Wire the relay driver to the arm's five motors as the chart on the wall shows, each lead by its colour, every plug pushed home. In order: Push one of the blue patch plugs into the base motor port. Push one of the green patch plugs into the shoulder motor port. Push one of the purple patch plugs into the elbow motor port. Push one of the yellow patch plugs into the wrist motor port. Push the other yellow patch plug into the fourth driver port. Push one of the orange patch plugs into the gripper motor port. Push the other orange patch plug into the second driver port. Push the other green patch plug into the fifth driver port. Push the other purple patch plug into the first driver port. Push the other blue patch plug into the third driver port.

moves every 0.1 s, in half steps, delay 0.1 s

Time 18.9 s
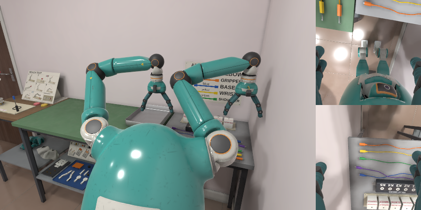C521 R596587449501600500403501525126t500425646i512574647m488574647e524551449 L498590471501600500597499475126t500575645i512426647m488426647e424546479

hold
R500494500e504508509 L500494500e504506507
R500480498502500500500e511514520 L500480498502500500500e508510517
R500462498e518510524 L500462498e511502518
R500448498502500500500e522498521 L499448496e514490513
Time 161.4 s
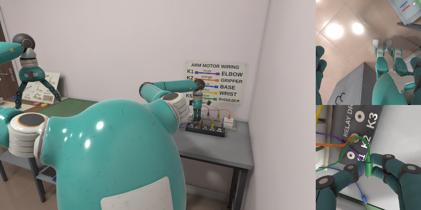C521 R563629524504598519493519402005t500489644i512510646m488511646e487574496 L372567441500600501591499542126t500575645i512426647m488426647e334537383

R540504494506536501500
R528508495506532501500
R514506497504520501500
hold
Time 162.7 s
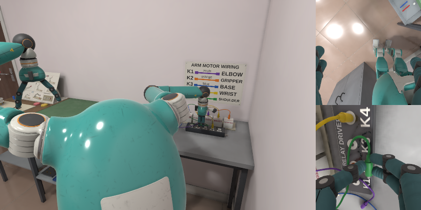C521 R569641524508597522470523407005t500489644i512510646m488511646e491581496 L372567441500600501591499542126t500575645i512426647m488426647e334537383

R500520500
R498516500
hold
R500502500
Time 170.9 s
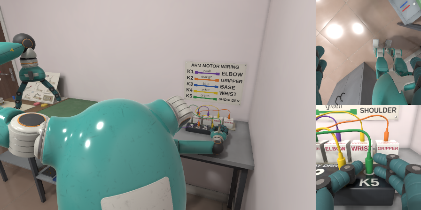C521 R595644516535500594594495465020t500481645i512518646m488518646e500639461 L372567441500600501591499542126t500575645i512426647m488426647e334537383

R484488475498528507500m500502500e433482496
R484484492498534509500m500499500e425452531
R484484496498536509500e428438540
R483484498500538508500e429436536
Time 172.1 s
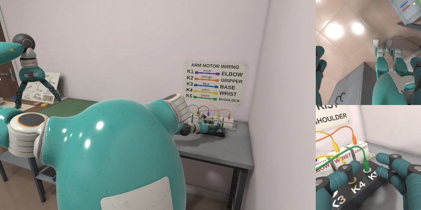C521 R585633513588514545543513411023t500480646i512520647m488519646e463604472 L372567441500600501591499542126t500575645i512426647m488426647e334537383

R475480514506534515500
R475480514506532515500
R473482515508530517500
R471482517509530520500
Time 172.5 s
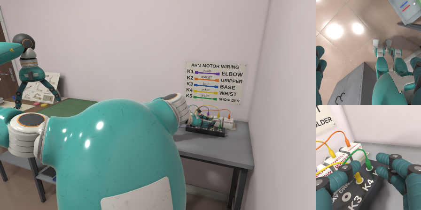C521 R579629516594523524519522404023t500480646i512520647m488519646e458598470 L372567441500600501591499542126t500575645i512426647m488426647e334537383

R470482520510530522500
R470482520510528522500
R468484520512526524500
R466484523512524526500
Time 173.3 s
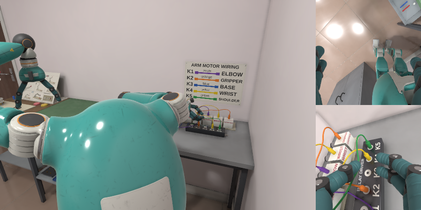C521 R564623525583556497473535410023t500480646i512520647m488519646e460579478 L372567441500600501591499542126t500575645i512426647m488426647e334537383

R462496528511516530500
R460498528510516533500
R460500528510514533500
R458500531511512534500
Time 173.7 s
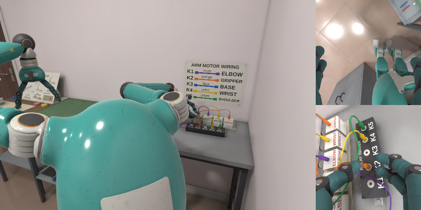C521 R555623531567574493455533417023t500480646i512520647m488519646e464568482 L372567441500600501591499542126t500575645i512426647m488426647e334537383

R456504531511512534500
R454508532511512534500
R453512534509512535500
R451516537509512535500
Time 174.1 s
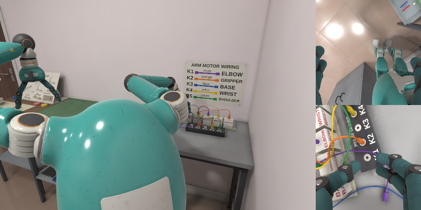C521 R545625537545589494440525424023t500480646i512520647m488519646e469559486 L372567441500600501591499542126t500575645i512426647m488426647e334537383

R449520537509512535500
R447526538509512535500
R446532540509512535500
R447542538508512533500
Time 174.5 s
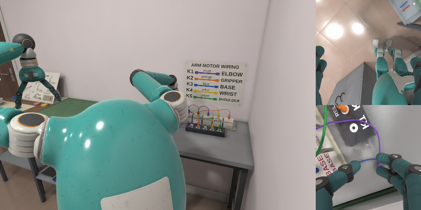C521 R533631546521598497429513431023t500480646i512520647m488519646e477556490 L372567441500600501591499542126t500575645i512426647m488426647e334537383

R455548534508512533500e531514517
R470550522507510527500e524530515
R486546510505508519500e515536511
R495528505e508524506
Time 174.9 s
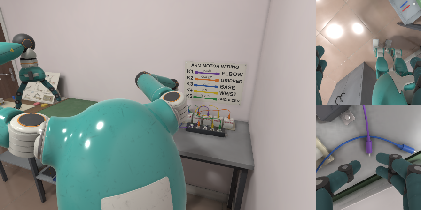C521 R526641551501600500422501437023t500480646i512520647m488519646e482561493 L372567441500600501591499542126t500575645i512426647m488426647e334537383

R500512500501502504500e503510503
hold
hold
R506514492500496498500
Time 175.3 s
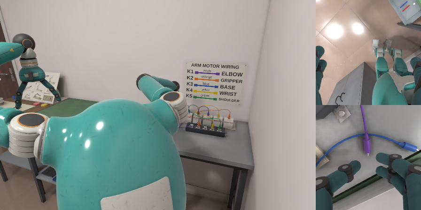C521 R525642551499600500422500438023t500480646i512520647m488519646e482563493 L372567441500600501591499542126t500575645i512426647m488426647e334537383

R513530486500494498500
R511538487500494500500
R508536492500496500500e500528502
R508532490e498532499
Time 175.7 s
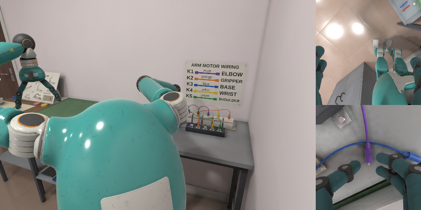C521 R528649548500600500424500435023t500480646i512520647m488519646e482567494 L372567441500600501591499542126t500575645i512426647m488426647e334537383

R510526489e498528499
R508516492e500516498
R505516495
R501510498
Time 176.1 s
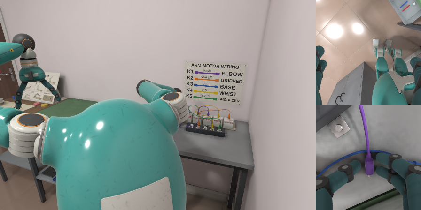C521 R529653547500600500425500434022t500480646i512520647m488519646e482571493 L372567441500600502591499542126t500575645i512426647m488426647e334537383

Ri500499500
hold
hold
Rt500502500i500498500m500499500
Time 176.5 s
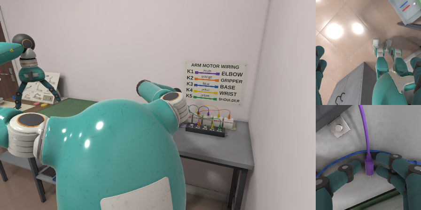C521 R529653547500600500425501434022t500480645i512520647m488519646e482571493 L372567441500600501591499542126t500575645i512426647m488426647e334537383

Rt500505500i500495500m500495500
hold
Rt500505500i500495500m500495500
Rt500505500i500495500m500495500
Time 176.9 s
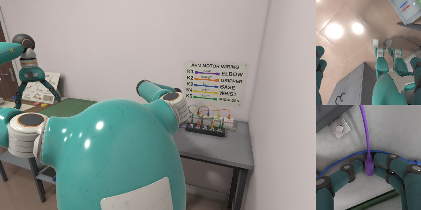C521 R530653547501600501425501434015t500483645i512516646m488515646e482571493 L372567441500600501591499542126t500575645i512426647m488426647e334537383

Rt500505500i500495500m500495500
Rt500505500i500495500m500495500
Rt500501500i500495500m500501500
Rt500507497i500495498m500495498
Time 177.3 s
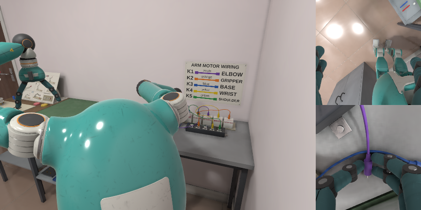C521 R530653547501600501424501434009t500486646i512512647m488512647e482571493 L372567441500600501591499542126t500575645i512426647m488426647e334537383

Rt500517493i500488495m500488495
Rt500525487i500482491m500481491
Rt500525487i500481491m500480491
Rm500481491
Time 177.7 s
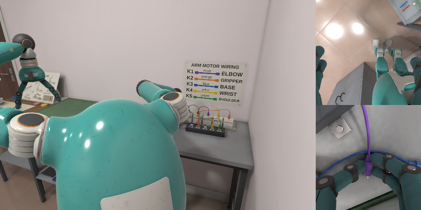C521 R530653547501600501424501434005t500488645i512510646m488510646e482571493 L372567441500600501591499542126t500575645i512426647m488426647e334537383

hold
hold
R498484499500498500500
R499460496502496501500
R508438492512488499500
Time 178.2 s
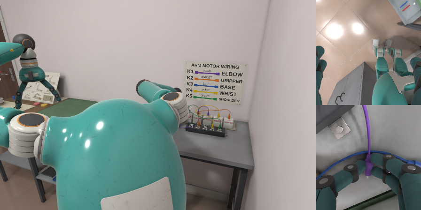C521 R529649546500600501425501433005t500488645i512510646m488510646e481568493 L372567441500600501591499542126t500575645i512426647m488426647e334537383

R519436483517480496500
R527446475519476493500
R534458469517474494500
R541466465512472491500
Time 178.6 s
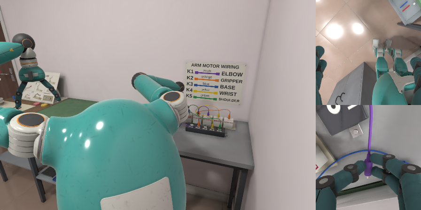C521 R535638542502599515438513423005t500488645i512510646m488510646e476558490 L372567441500600501591499542126t500575645i512426647m488426647e334537383

R547470464510472489500
R551474463505470488500
R555478464503470487500
R561482462501470487500
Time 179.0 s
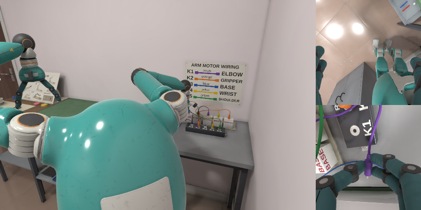C521 R546632534507597521457522412005t500488645i512510646m488510646e477554490 L372567441500600501591499542126t500575645i512426647m488426647e334537383

R563486464500472490500
R554494470497474495500
R542502479497480497500e534494514
R524504490497488497500
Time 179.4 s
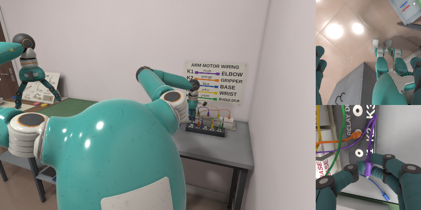C521 R558630528508597522475523406005t500488645i512510646m488510646e484552493 L372567441500600501591499542126t500575645i512426647m488426647e334537383

hold
R498500500500500500500
hold
R500504500
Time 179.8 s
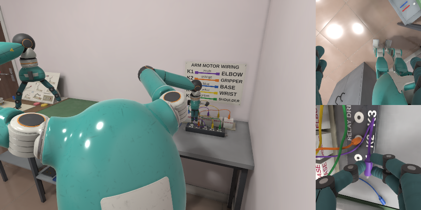C521 R558630528508597522477523405005t500488645i512510646m488510646e485552493 L372567441500600501591499542126t500575645i512426647m488426647e334537383

R500520500
R498538500500502500500
R499550502500502502500
R499550502
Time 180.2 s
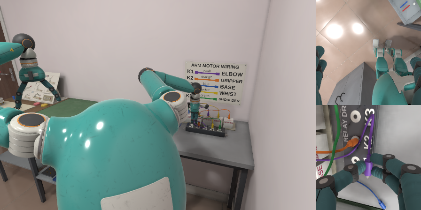C521 R558637528508597522476523406005t500488645i512510646m488510646e486557494 L372567441500600501591499542126t500575645i512426647m488426647e334537383

R500540500
R500528500
R498520500
R500514500
